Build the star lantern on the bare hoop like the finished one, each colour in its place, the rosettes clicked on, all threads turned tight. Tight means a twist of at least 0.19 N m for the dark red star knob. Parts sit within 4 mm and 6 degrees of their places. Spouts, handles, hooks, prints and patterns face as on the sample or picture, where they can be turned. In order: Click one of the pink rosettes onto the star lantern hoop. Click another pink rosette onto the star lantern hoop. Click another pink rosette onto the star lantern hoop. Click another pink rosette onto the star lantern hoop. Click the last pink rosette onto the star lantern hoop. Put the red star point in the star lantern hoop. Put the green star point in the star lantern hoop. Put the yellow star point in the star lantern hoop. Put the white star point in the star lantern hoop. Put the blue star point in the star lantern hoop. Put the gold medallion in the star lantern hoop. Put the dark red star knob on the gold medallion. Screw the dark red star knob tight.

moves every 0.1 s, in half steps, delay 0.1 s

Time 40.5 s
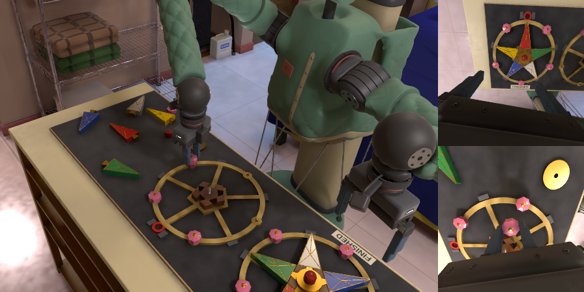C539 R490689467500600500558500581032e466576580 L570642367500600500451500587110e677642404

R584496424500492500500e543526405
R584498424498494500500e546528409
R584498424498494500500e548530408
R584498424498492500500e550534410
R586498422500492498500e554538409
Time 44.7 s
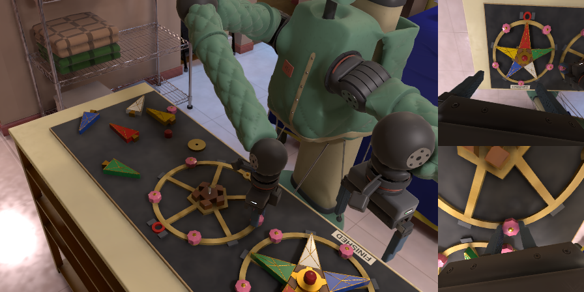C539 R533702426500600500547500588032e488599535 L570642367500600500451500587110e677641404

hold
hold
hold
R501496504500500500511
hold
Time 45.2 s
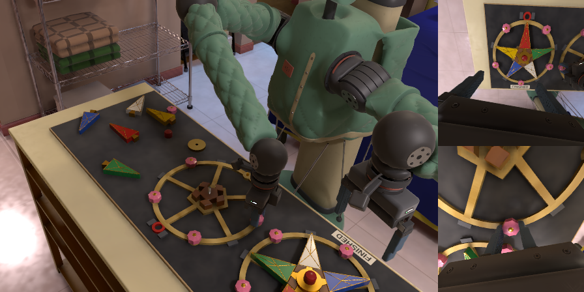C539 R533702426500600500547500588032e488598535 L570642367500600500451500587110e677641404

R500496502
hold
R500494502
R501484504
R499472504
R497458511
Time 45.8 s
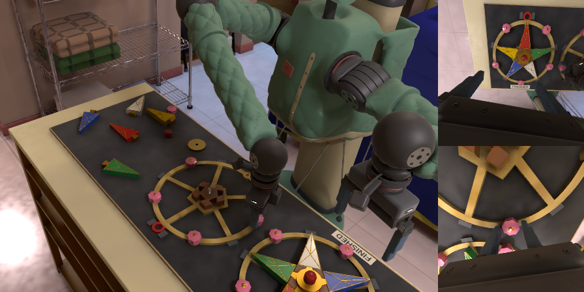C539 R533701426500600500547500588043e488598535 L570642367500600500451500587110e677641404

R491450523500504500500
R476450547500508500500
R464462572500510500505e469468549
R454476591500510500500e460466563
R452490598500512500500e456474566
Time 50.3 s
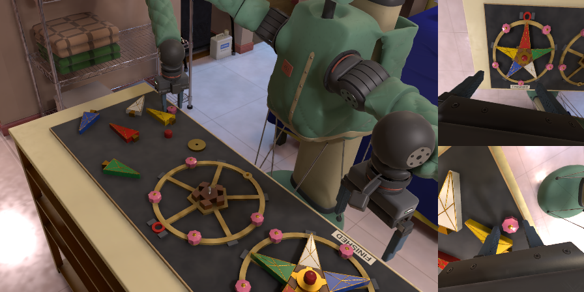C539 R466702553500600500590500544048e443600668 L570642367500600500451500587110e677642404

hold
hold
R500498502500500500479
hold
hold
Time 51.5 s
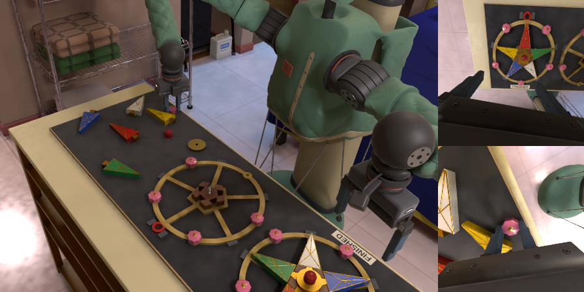C539 R467704553500600500590500544032e443602668 L570642368500600500451500587110e677642404

hold
hold
hold
R501498504
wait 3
R501486504
R500474502
R504458499
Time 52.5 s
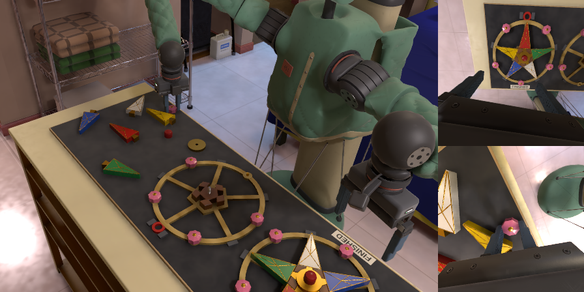C539 R467702553500600500590500544032e443602668 L570642367500600500451500587110e677642404

R510452491
R525458469500502500500e500472459
R543468446500504500500e496466423
R556482427500504500500e491468395
R566492414500504498500e491472379
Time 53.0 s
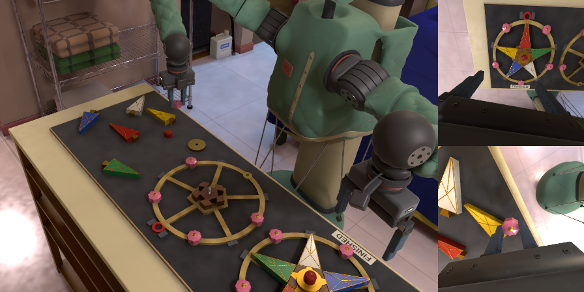C539 R473693545499600501590500543032e444595662 L570642368500600500451500587110e677642404

R569498409498506499500e494478372
R569498411498506500500e499482370
R568498414498506500500e504486371
R570498413e510488372
R569498411500504498500e516492373
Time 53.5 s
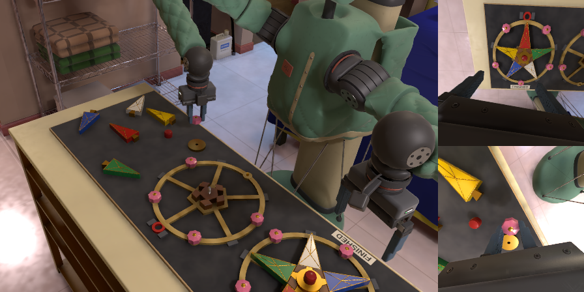C539 R491693521500600501593500538032e445588630 L570642368500600500451500587110e677642404

R569498411500506500500e521496374
R569496411498506500500e526498376
R569496411498506500500e529500382
R568498414498506499500e532506385
R569498411498506499500e536508386
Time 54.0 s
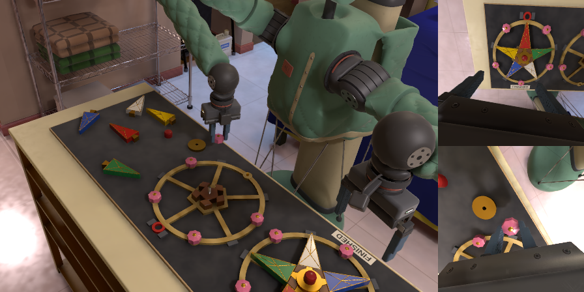C539 R509693497500600501594500533032e452585599 L570642367500600500451500587110e677642404

R567498412498504500500e541510387
R568498414500504500500e544514393
R560500424500504500500
R548504437498504500500
R531508459
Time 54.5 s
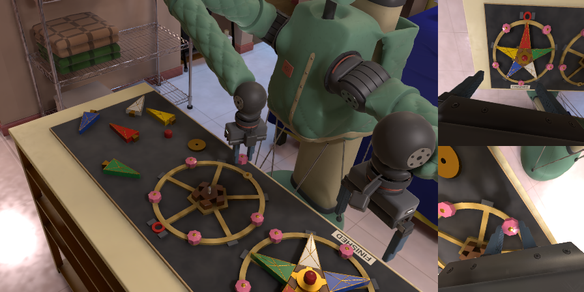C539 R526694474500600501596500529032e463585573 L570642367500600500451500587110e677642404

R518514479498502500500
R509514494
R504510499
R500504502
hold
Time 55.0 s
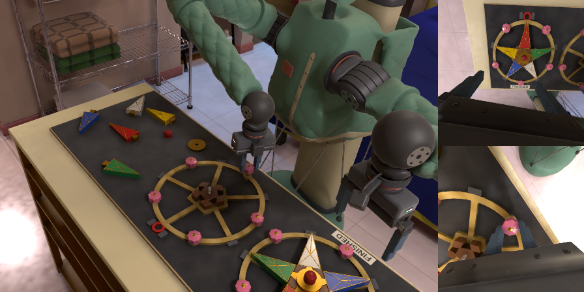C539 R530697470500600500596500528032e466588565 L570642368500600500451500587110e677641404

hold
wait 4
R502500501
R502506501
R500510502
R500512502
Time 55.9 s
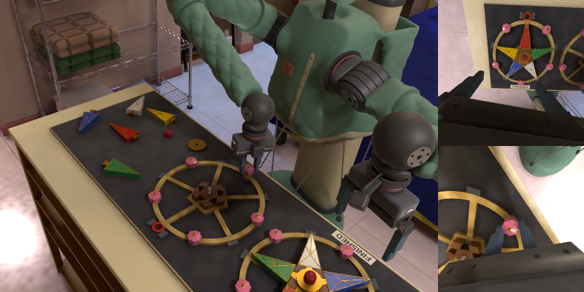C539 R530698470500600500596500528032e466588565 L570642367500600500451500587110e677641404

R500512502
R501514504
R501514504
R501516504
R500518502
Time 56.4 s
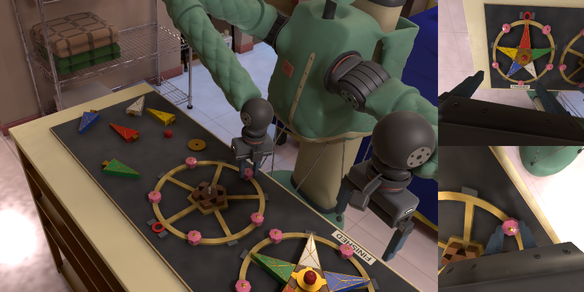C539 R530702470500600500596500528032e466590563 L570642368500600500451500587110e677641404

R500522502
hold
hold
R500514502500502498500
R500504502
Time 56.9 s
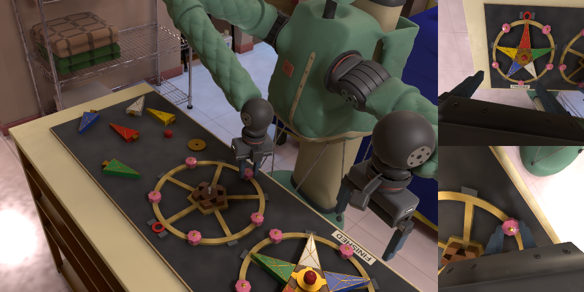C539 R530702470499600500596501528032e466591563 L570642368500600500451500587110e677641404

R500500502e504504491
R500496502e504504491
hold
hold
hold
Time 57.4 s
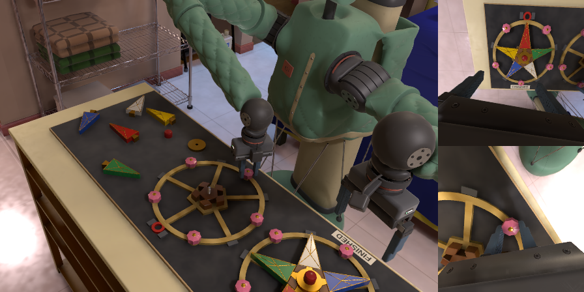C539 R530702469500600500596500527032e467590563 L570642367500600500451500587110e677641404

hold
hold
hold
R503494503
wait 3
R500496502500500500511
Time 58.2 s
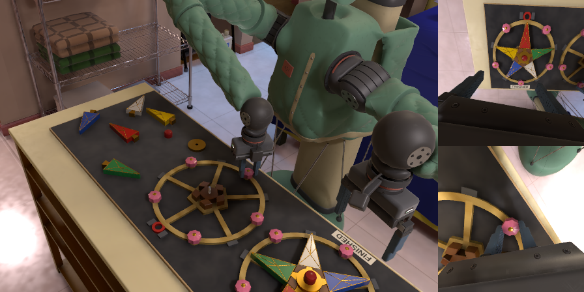C539 R530702470500600500596500527032e466589564 L570642368500600500451500587110e677641404

hold
hold
hold
R500492502
R500480502
R497466505500498500500
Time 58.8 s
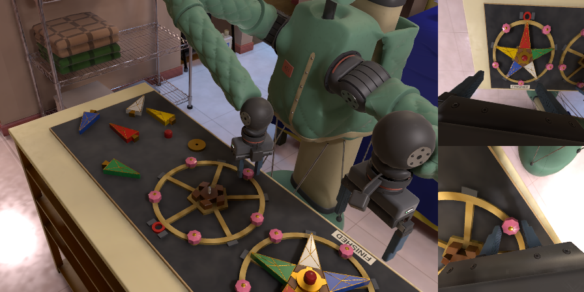C539 R530701470500600500596500527043e466589564 L570642367500600500451500587110e677641404

R490454509
R469450518500494500500
R444456530500488500500
R421470540500484500519
R407484547500482500500e452518567
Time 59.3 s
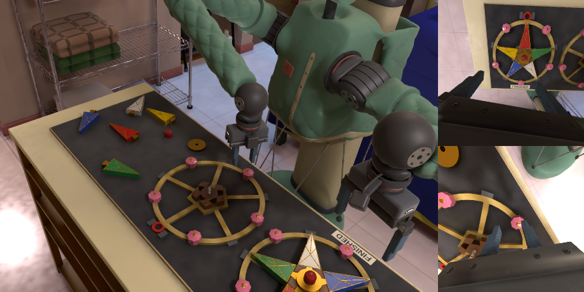C539 R525692472500600500595500531043e462586573 L570642367500600500451500587110e677641404

R401494549500480500500e454522567
R403498548500480500500
R399498549500480500500
R399498551500480502500
R401498551500480502500e465530566
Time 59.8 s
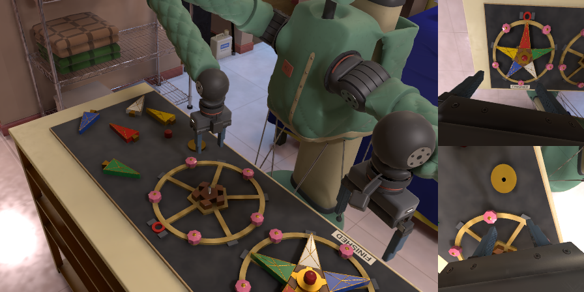C539 R497689484500600500587500549062e449591594 L570642367500600500451500587110e677641404

R399498549500478500500e469528567
R399496549500478500500
R401496549500480500500
R401496549500482502500
R399498551500480502500e481530556
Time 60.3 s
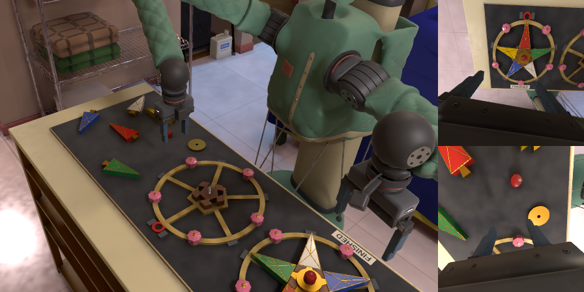C539 R471689497501600500577500564062e441598615 L570642368500600500451500587110e677642404

R401498551500480500500e484528553
R399498549500480500500e486528551
R407504547500480500500
R414514544500482502500
R432522535500486502500
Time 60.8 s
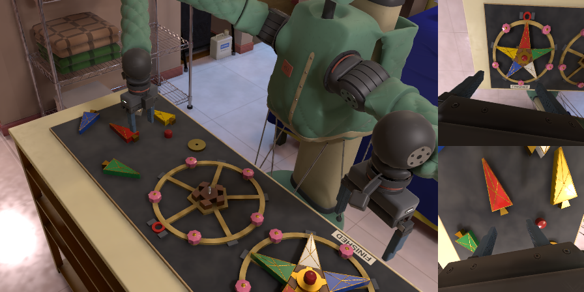C539 R444690509501600500564500577062e437604632 L570642368500600500451500587110e677642404

R454526523500492500500
R473524515500494500500
R489520507
R499510502
hold
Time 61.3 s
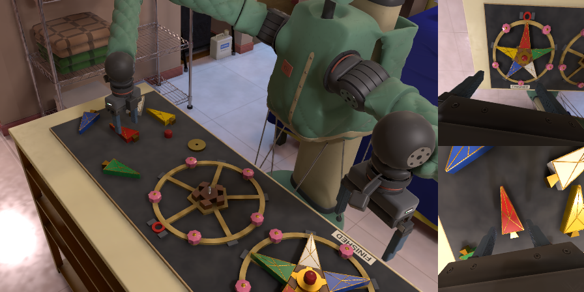C539 R433696514500600500557500582062e435611637 L570642367500600500451500587110e677642404

R501498504
hold
hold
R500508502e499502486
R500520502
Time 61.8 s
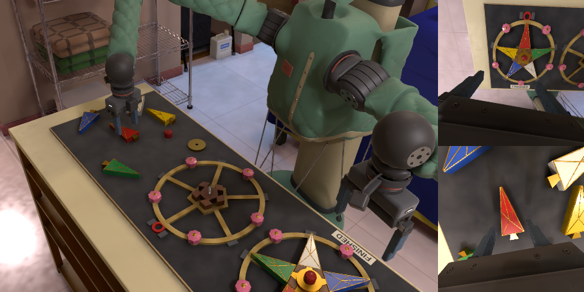C539 R433697514500600500557500582062e435611637 L570642368500600500451500587110e677642404

R500526502
R501526504
R501518504
R501510504
hold
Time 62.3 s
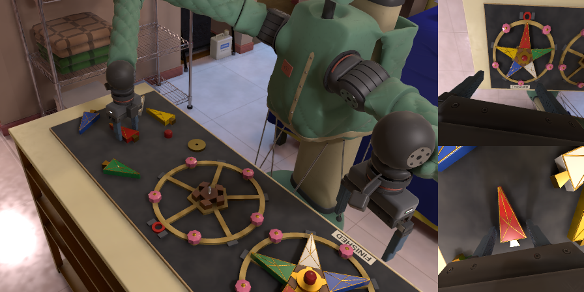C539 R433703514500600500557500582062e434613636 L570642367500600500451500587110e677642404

hold
R500498502500500500481
hold
hold
hold
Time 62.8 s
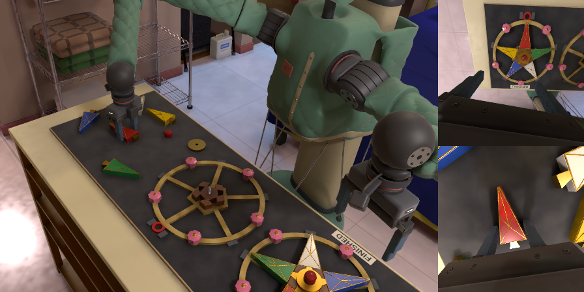C539 R433704514500600500557500582047e434613636 L570642367500600500451500587110e677642404

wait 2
R502484501498500500495
R502470501
R505452497500498500500
R511440487500492500500
R529436460500480500500e507476453
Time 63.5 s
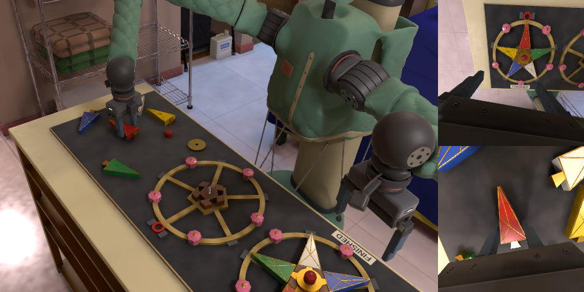C539 R433699514500600500557500582047e434611637 L570642368500600500451500587110e677642404

R545448438500470500500e507480426
R558468418500462500500e506492406
R564486408500458500500
R566496406500456500500
R568496407498454500500e511516390
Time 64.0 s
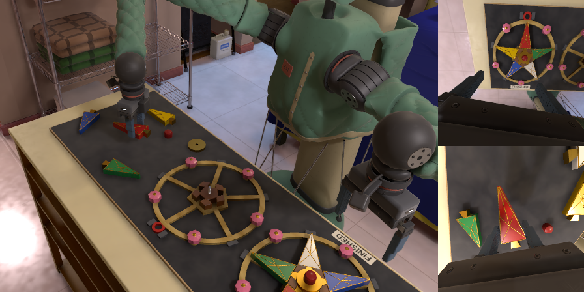C539 R445688497500600501532499595047e437607620 L570642367500600500451500587110e677642404

R567496410498456500500e515514391
R568496407498454500500e519518391
R568498405500454500500e522524388
R568498405500456500500e528524388
R568496405498456500500e533526389
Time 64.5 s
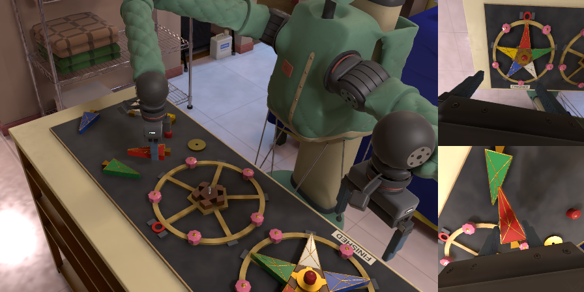C539 R463688472500600501491499600047e441609594 L570642368500600500451500587110e677642404

R565496410498456500500e536526395
R566498408498456500500
R565498410498458500500
R559506420500460500500
R549514432500466500500
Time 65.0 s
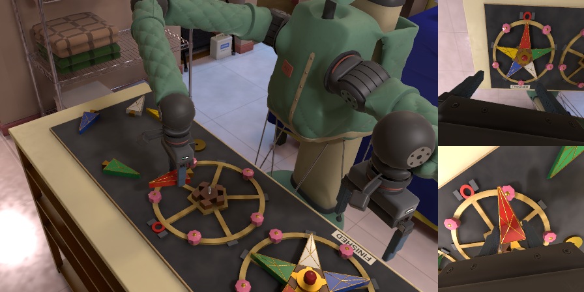C539 R480689446500600500453500588047e451614569 L570642367500600500451500587110e677642404

R534520455498478500500
R521524474498488500500
R506520492e512522472
R502516501500498500500e508516482
R501506504
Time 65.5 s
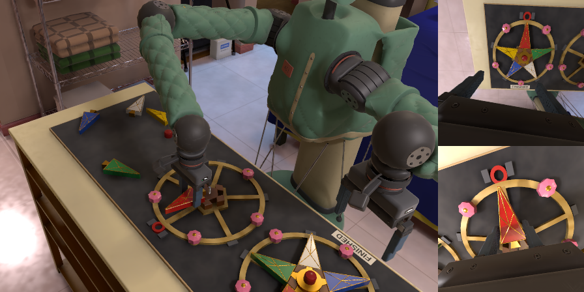C539 R488694435500600500437500578047e456620557 L570642368500600500451500587110e677641404

hold
hold
hold
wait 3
R500498502
R499504502
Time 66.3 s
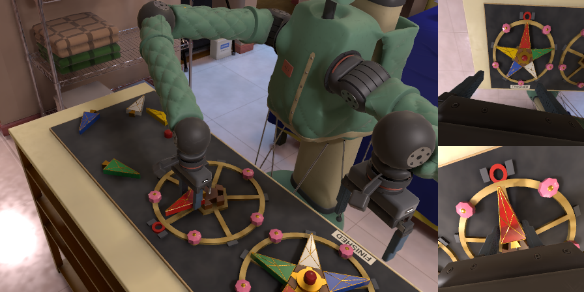C539 R488696435500600500437500577047e457620557 L570642367500600500451500587110e677641404

R499506502500498500500
R499506502
R500506502
R501508504
R501508504
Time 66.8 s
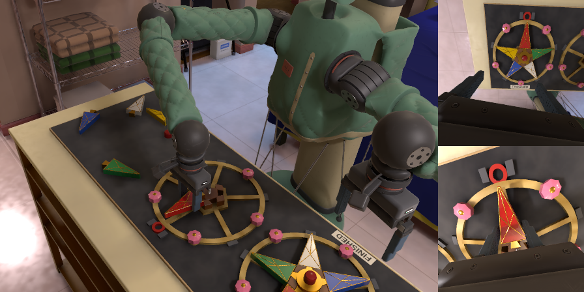C539 R488698435500600500436499577047e456621556 L570642367500600500451500587110e677641404

R500506502
R500506502
R501506504
R501508504
R500506502
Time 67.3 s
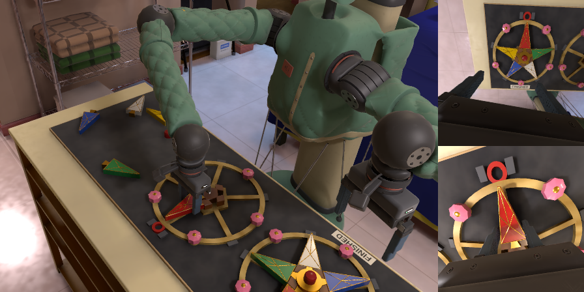C539 R488701435500600500436500577047e456623556 L570642367500600500451500587110e677641404

R500504502
hold
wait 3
R500498502498500500511
hold
hold
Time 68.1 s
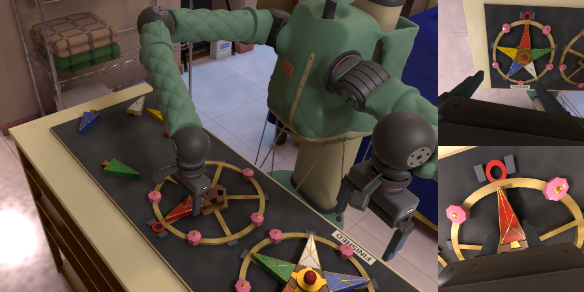C539 R488702435500600500436500577047e456624556 L570642367500600500451500587110e677641404

hold
R501490504
R501480504
R497466505500502500500
R494454508500506500500
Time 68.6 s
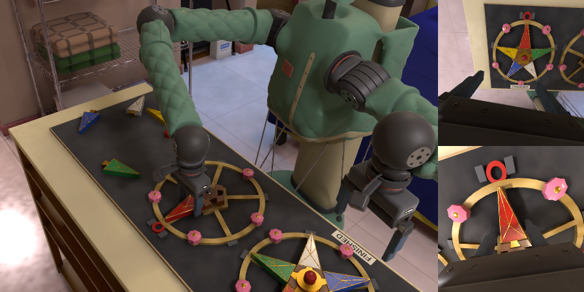C539 R488701435500600500436500577058e456623557 L570642367500600500451500587110e677641404

R478448518500514500500
R455452534500526498500
R432464549500536498505e479484540
R417482557500544500500e476486547
R414492560500548500500
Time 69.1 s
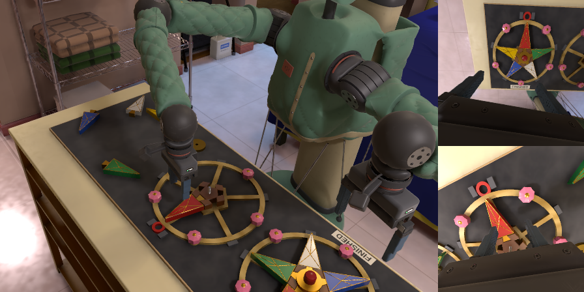C539 R481690440500600500448500585058e452617565 L570642367500600500451500587110e677641404

R412496562500550500500
R410496563500550500500
R410498563500550500500
R412498562500548500500e480500546
R414500560500548500500
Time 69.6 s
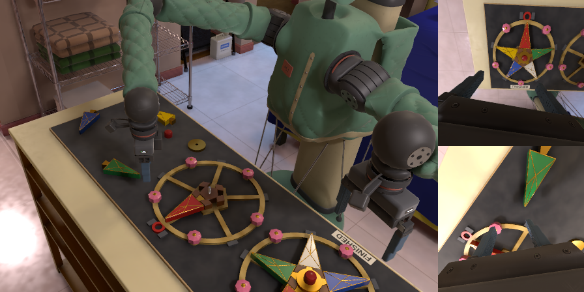C539 R455689457500600500494500600063e444614582 L570642367500600500451500587110e677642404

R416504560500546502500
R426514553500540500500
R442520541500532500500
R461526528500522500500
R479524517500512502500
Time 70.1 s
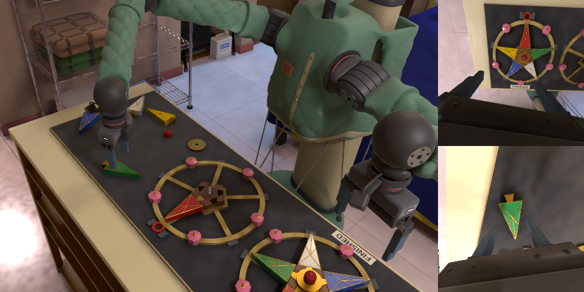C539 R435693470500600500532500595063e439614596 L570642368500600500451500587110e677642404

R492518508500506502500
R499508504
R500502502500500500500
hold
hold
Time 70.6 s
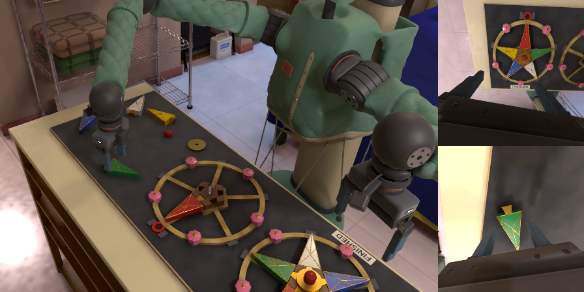C539 R432697472500600500538500593063e438616597 L570642367500600500451500587110e677642404

hold
R503508503e502510483
R503520503e502512483
R501526504
R500524502
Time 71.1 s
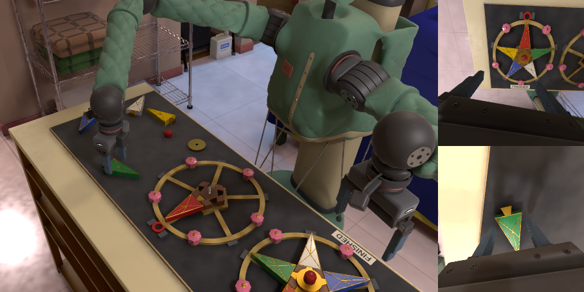C539 R432700472500600500537500593063e438617596 L570642368500600500451500587110e677642404

R501518504
R503508503
R501502504
hold
R500498502500500500481
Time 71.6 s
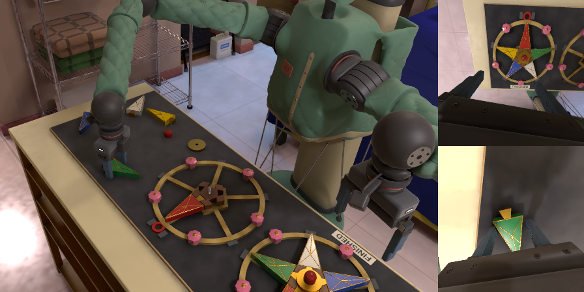C539 R432704472500600500537500593063e438619596 L570642368500600500451500587110e677642404

hold
hold
hold
R500496502500500500494
hold
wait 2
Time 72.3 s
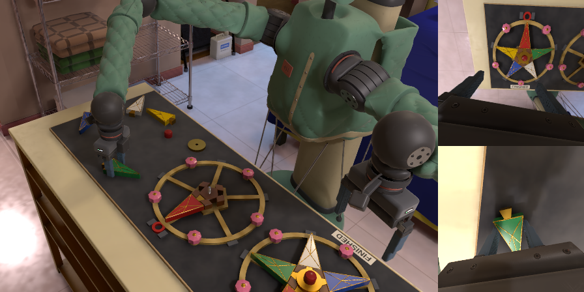C539 R432704472500600500537500593047e438619596 L570642368500600500451500587110e677642404

R501484504
R501468504
R504450501500504500500
R508440500500512500500
R517440496500528500500
R528450495500546500500
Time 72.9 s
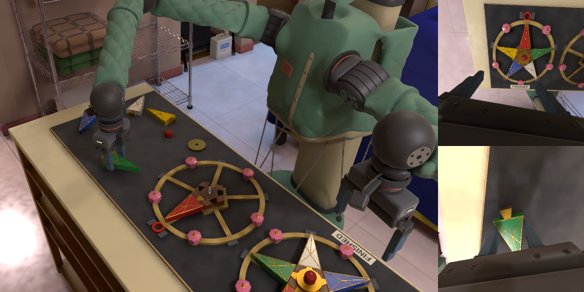C539 R433696472500600500541500591047e439615597 L570642368500600500451500587110e677642404

R535466492500560500500e518470473
R537484491498566500500e519472469
R541492490498568500500
R543496490500572500500
R543496490500572500500
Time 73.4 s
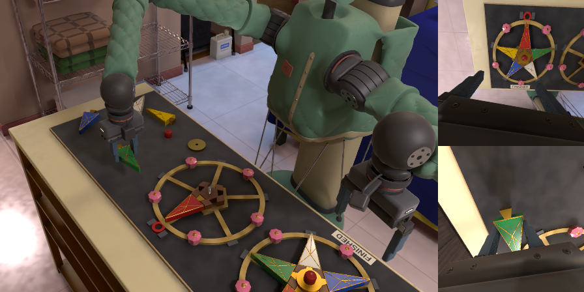C539 R441689469500600500581500558047e443605594 L570642367500600500451500587110e677642404

R541498490500570500500
R541498490500570500500e522480464
R541496490500570500500e526476463
R541494490498570500500e526476463
R543496490498570500500e526478463
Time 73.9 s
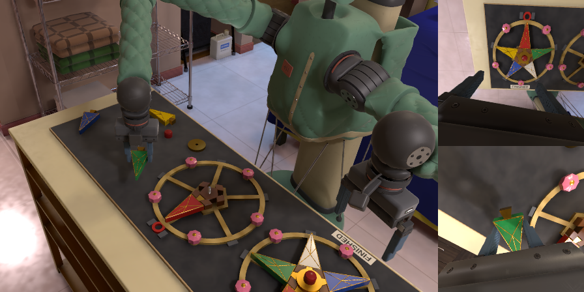C539 R452689466500600501600500497047e448597588 L570642367500600500451500587110e677642404

R541496490500570500500e527478460
R541496490500572500500e531478459
R540496488500572500500e533478459
R541496490500570500500e533478459
R543496490500570500500e535476459
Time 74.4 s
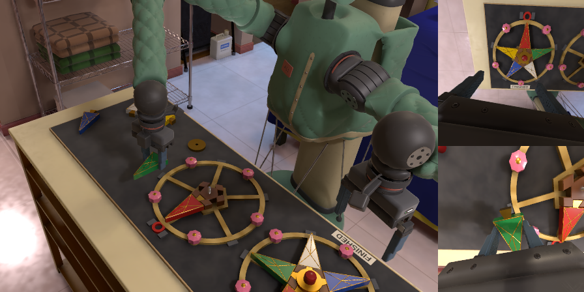C539 R463689463500600500578500437047e456588582 L570642367500600500451500587110e677642404

R541496492500570500500e537476458
R541496490500572500500e541476457
R541496490500572500500e545476456
R543498490500572500500
R542496488498572500500
